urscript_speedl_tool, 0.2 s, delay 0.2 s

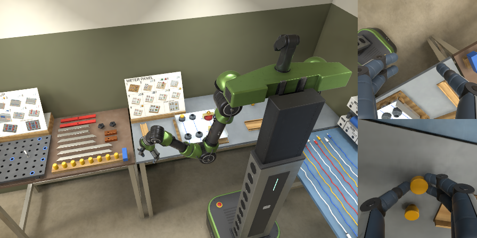R 846 1397 1453, 0 100 0, -88 0 -48, 22, tips 0 -19 145, 12 19 146, -12 21 146. L -193 1222 994, 0 100 0, -89 0 46, 64, tips 0 41 145, 12 -40 146, -12 -40 146. Base. Camera 1423, -1 68 73, 100 2 0

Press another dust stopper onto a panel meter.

speedl(in_tool([-0.060, 0.059, -0.153, 0.00, 0.00, -0.22]), a=5) # right
rq_move(243) # right
set_thumb([0.000, 0.000, 0.000]) # right
set_index([0.000, 0.000, 0.000]) # right
set_middle([0.000, 0.000, 0.000]) # right
speedl(in_tool([0.000, 0.000, 0.000, 0.00, 0.00, 0.00]), a=5) # left
rq_move(126) # left
set_thumb([0.000, 0.000, 0.000]) # left
set_index([0.000, 0.000, 0.000]) # left
set_middle([0.000, 0.000, 0.000]) # left
set_base([0.000, 0.000, 0.00])
